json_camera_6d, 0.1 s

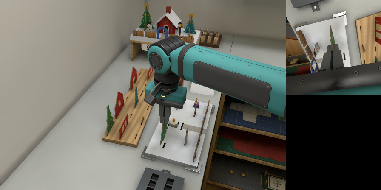R 67 75 808, 1 80 61, -94 -20 28, 2. Camera 1497, -1 -80 -60
{"arm": {"position": [0.067, 0.075, 0.808], "rotation": [-0.345, 0.573, -0.744, -0.938, -0.198, 0.283], "gripper": 0.002}}

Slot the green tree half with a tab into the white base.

{"arm": {"position": [0.069, 0.090, 0.812], "rotation": [-0.347, 0.568, -0.747, -0.938, -0.198, 0.285], "gripper": 0.000}}
